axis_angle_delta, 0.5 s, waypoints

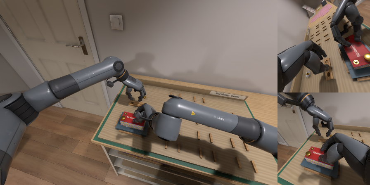R 457 25 93, 14 60 -79, 97 -23 0, 14, tips 17 32 124, 25 62 124, 6 62 125, -13 40 66. L 577 34 99, -1 0 -100, 0 100 0, 28, tips 17 -25 123, 26 -69 125, 6 -69 124, -13 -40 66. Base. Camera 132 3 558, 73 2 -68, 3 -100 0

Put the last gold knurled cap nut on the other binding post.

right position: 0.0 0.0 -0.3; rotation: -0.14 0.99 -0.08 0.3; gripper: 1.5; thumb: 0.0 0.0 0.0; index: 0.0 0.0 0.0; middle: 0.0 0.3 0.1; ring: 0.0 0.0 0.1
left position: 7.1 -3.3 -0.9; rotation: 0.01 -0.01 1.00 33.8; gripper: 2.8; thumb: 0.0 0.0 0.0; index: 0.0 0.0 0.0; middle: 0.0 0.0 0.0; ring: 0.0 0.0 0.0
base: 0.0 0.0 0.0
